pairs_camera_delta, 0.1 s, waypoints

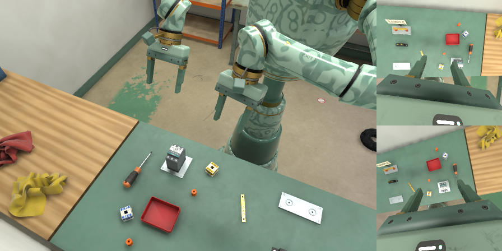R -74 -124 747, -18 88 45, -90 -33 29, 86. L 106 -11 651, -21 82 54, -80 -46 39, 60. Base. Camera 1006, -2 -61 -79

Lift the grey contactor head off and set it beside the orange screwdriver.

R: position x=+0 y=+8 z=+9 | L: position x=+0 y=+7 z=+9 | base forward=+0 left=+0 turn_left=-0.1
